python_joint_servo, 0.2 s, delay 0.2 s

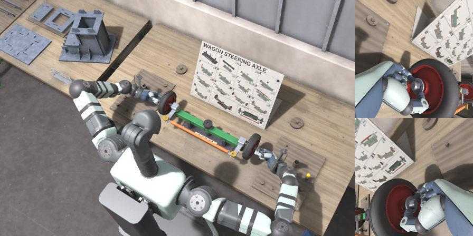R joints 122 87 42 110 23 -35 15, 439 -250 98, -2 100 -2, 64 0 -77, 14, tips 14 21 90, 14 57 92, 5 38 52, -9 36 47. L joints 134 60 -4 102 -33 -43 37, 442 248 96, -12 -99 7, -62 13 77, 14, tips 15 -20 91, 14 -56 91, 5 -38 53, -8 -36 47. Torso joints 706. Base. Camera -306 -552 1743, 37 36 -86, 55 -83 -11
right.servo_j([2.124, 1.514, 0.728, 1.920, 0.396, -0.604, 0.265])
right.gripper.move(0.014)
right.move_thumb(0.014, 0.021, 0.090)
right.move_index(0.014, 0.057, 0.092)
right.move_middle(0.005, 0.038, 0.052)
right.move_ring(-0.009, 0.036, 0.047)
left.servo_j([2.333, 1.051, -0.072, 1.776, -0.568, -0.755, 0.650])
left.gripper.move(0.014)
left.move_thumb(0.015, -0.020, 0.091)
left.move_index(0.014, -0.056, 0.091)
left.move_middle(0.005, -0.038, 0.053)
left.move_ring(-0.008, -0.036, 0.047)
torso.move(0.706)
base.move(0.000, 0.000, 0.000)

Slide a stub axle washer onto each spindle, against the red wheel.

right.servo_j([2.112, 1.489, 0.722, 1.941, 0.359, -0.576, 0.288])
right.gripper.move(0.001)
right.move_thumb(0.014, 0.023, 0.089)
right.move_index(0.015, 0.051, 0.089)
left.servo_j([2.313, 1.032, -0.049, 1.801, -0.562, -0.715, 0.649])
left.gripper.move(0.008)
left.move_thumb(0.015, -0.024, 0.089)
left.move_index(0.015, -0.051, 0.090)
left.move_middle(0.005, -0.037, 0.053)
base.move(0.000, 0.000, 0.001)
